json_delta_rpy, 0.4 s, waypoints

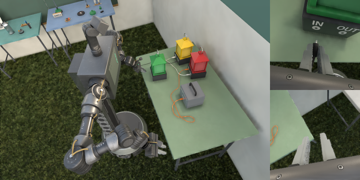R 455 -522 407, 62 2 -79, 0 -100 -2, 23. L 283 359 64, 61 9 -79, 16 -99 0, 12. Base. Camera 448 -825 1374, -15 58 -80, 99 8 -13

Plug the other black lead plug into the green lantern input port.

{"right": {"position": {"x": 0.5, "y": 0.1, "z": -0.4}}, "left": {"position": {"x": 12.3, "y": 1.3, "z": -17.4}, "rotation": {"roll": 0.2, "pitch": 0.0, "yaw": 3.0}, "grip": 0.00}, "base": {"forward": 0.1, "left": 0.0, "turn_left": 0.0}}
